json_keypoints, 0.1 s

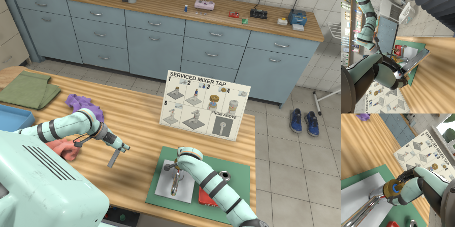R 474 -172 136, -1 0 -100, 97 25 -1, 41, tips 10 12 105, 18 66 105, 3 65 105. L 432 67 211, 41 -10 -91, 24 97 0, 21, tips 13 -20 104, 18 -53 106, 4 -54 105. Base. Camera -51 -203 1001, 67 11 -74, 23 -97 6
{"right": {"points": [474.7, -172.3, 255.9, 444.1, -180.0, 136.1, 503.5, -164.6, 135.7], "thumb": [10.5, 11.6, 104.6], "index": [17.7, 66.3, 105.3], "middle": [2.8, 64.9, 104.8]}, "left": {"points": [383.4, 79.6, 320.3, 437.1, 87.2, 211.3, 427.2, 47.8, 211.3], "thumb": [13.2, -20.1, 104.5], "index": [18.1, -52.8, 105.7], "middle": [4.1, -53.8, 105.3]}, "base": [0.0, 0.0, 0.000]}

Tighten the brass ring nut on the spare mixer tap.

{"right": {"points": [474.7, -169.7, 256.0, 451.6, -164.5, 136.1, 496.9, -174.5, 135.9], "thumb": [17.3, 34.6, 99.6], "index": [17.0, 53.7, 103.3], "middle": [3.2, 59.5, 103.7]}, "left": {"points": [383.5, 80.4, 320.5, 435.3, 80.5, 211.5, 429.1, 55.8, 211.5], "thumb": [15.9, -42.0, 97.5], "index": [17.0, -37.9, 100.1], "middle": [4.1, -48.6, 103.2]}, "base": [0.1, 0.2, 0.000]}
